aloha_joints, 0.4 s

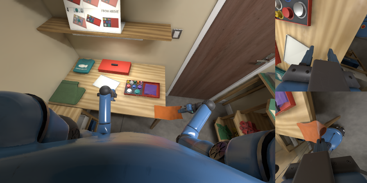R joints 35 6 91 29 -115 -27, 402 -324 79, 0 54 -84, 0 -84 -54, 3. L joints 11 -6 114 3 -93 -100, 447 276 103, 26 0 -97, -97 0 -26, 49. Torso joints 757. Base. Camera 97 9 866, 50 7 -86, 14 -99 0
[0.193, -0.099, 1.983, 0.048, -1.625, -1.754, 0.52, 0.617, 0.104, 1.595, 0.503, -2.000, -0.479, 0.03, 0.757, 0.000, 0.000, 0.000]

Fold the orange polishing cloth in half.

[0.194, -0.099, 1.983, 0.048, -1.625, -1.755, 0.53, 0.589, 0.092, 1.667, 0.435, -2.005, -0.455, 0.00, 0.757, 0.000, 0.000, 0.000]
